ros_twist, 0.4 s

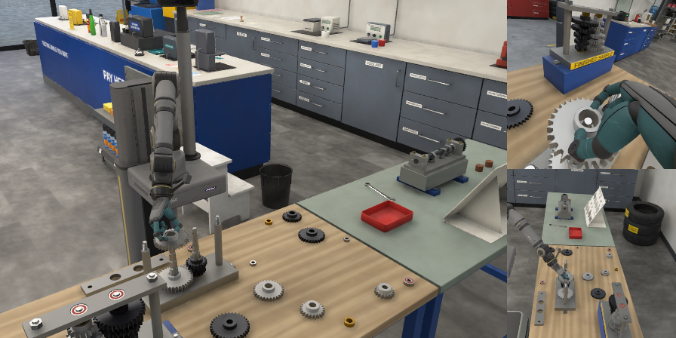R 549 -237 1002, 49 20 -85, 36 -93 -1, 20, tips 17 16 92, 17 60 93, 5 38 53. Base. Camera 1614 -727 1733, -74 53 -41, 59 81 0

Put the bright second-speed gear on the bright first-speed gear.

twist: {linear: {x: -0.001, y: 0.000, z: -0.134}, angular: {x: 0.00, y: 0.00, z: 0.00}}
gripper: {position: 0.005}
thumb: {thumb_x: -0.003, thumb_y: 0.000, thumb_z: 0.000}
index: {index_x: 0.000, index_y: 0.000, index_z: 0.000}
middle: {middle_x: 0.000, middle_y: 0.000, middle_z: 0.000}
cmd_vel: {linear: {x: 0.000, y: 0.000}, angular: {z: 0.000}}
